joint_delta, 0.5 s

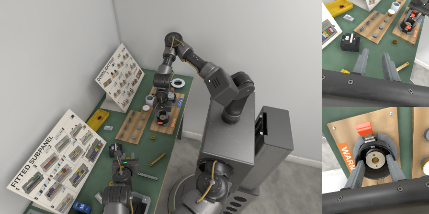R joints 107 33 -115 134 -69 0 96, 393 -222 47, 0 1 -100, 100 3 0, 47. L joints 83 63 -84 136 -35 -4 -90, 450 145 160, 30 -78 -54, -93 -36 0, 30. Torso joints 707. Base. Camera 148 536 1024, 21 -63 -75, -95 -30 -2

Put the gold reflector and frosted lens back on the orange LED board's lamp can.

R563527506415482598401500 L501499500499499500501500 B500500500
